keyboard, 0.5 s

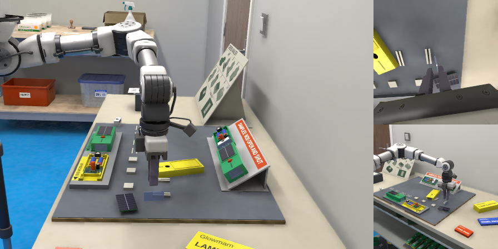R -59 454 876, -1 100 0, 20 0 -98, 13. Base. Camera 1346, 2 33 94, 100 -5 0

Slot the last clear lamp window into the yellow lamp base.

> d1 f13 s1
